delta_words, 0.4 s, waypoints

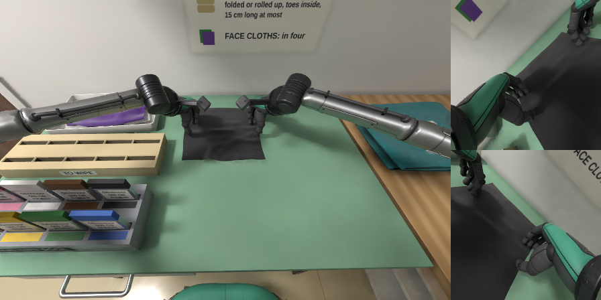R 95 401 438, -5 100 4, -21 -5 98, 41, tips 16 18 124, 21 74 125, 4 74 125, -13 75 122, -27 76 110. L -108 401 438, 4 100 5, -20 6 -98, 41, tips 15 -18 124, 21 -74 125, 4 -75 125, -13 -74 121, -27 -76 109. Base. Head 0 38. Camera 1218, 0 77 64, 100 0 0

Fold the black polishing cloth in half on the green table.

R right 1 down 2 away 12 tipaway 0 close 12t499503500i500500500m500499500r500500500l500500500 L down 2 away 12 close 12t499498500i500500500m500500499r500500500l500499500 B500500500
